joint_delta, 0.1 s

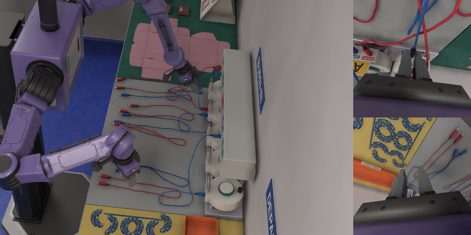R joints 148 108 44 123 -53 -120 22, 390 -417 1032, 13 12 -98, -65 76 0, 26. L joints 121 1 0 99 -5 15 -4, 605 256 866, 57 1 -82, -1 100 0, 11. Torso joints 800. Base. Camera 500 -1442 2329, 1 72 -70, 99 7 9

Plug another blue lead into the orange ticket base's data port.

R500499500500500500500500 L496498501485505487503489 B500500500
